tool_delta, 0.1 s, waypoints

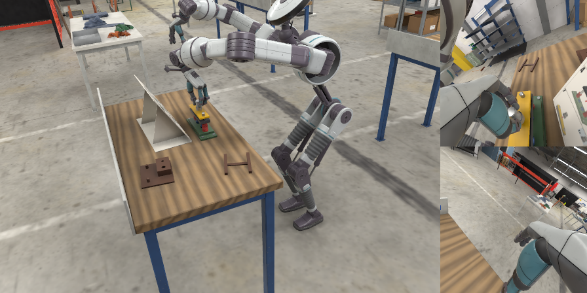R -301 560 2179, 0 100 -1, -64 1 77, 119, tips 21 -14 152, 30 130 154, 6 130 155. L -172 743 1672, -1 100 -3, -78 1 63, 18, tips 22 -36 153, 34 -77 154, 9 -73 154. Base. Camera 894, -4 52 85, 100 8 0

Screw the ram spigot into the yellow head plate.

R501500500500500499500t500500500i500500500m500500500 L503500502499498490503t501502500i500498500m500497500 B501500500
